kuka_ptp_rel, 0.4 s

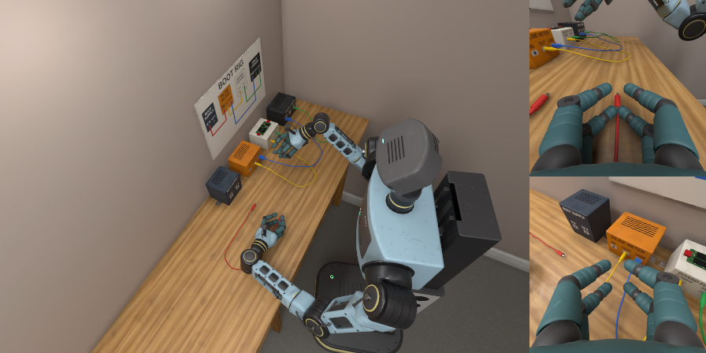R joints -13 19 38 130 54 -81 65, 445 -387 953, 76 20 -61, 26 -97 1, 16, tips 19 -16 131, 19 16 131, -19 16 131, -19 -16 131. L joints 25 4 -35 70 94 -77 2, 406 -113 846, -30 -92 -24, -95 31 0, 15, tips 19 15 131, 19 -15 131, -19 -8 132, -19 7 131. Torso joints 686. Base. Camera 260 455 1945, 18 -57 -80, -98 -19 -8

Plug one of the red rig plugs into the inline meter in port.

R: PTP_REL {A1 -0.08, A2 -0.05, A3 0.07, A4 0.11, A5 0.04, A6 -0.01, A7 -0.02}
L: PTP_REL {A1 -2.79, A2 3.22, A3 0.21, A4 13.34, A5 -3.80, A6 4.48, A7 11.41}
L: GRIP(14.4)
